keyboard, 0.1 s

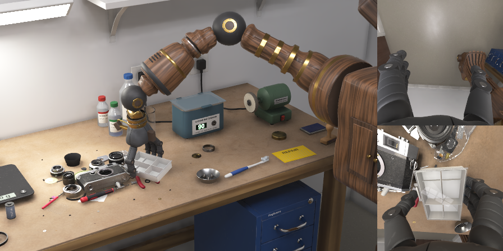R -149 922 1721, 7 99 11, 53 -14 84, 93, tips 0 -56 145, 23 54 146, 0 54 146, -23 54 146. L 549 681 785, 0 100 0, -51 0 86, 126, tips 0 76 145, 23 -74 147, 0 -74 147, -23 -74 147. Camera 1760, 0 42 91, 100 1 0

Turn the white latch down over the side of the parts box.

R> x6 thumb 0 5 0 index 0 -5 0 middle 0 -5 0 ring 0 -5 0
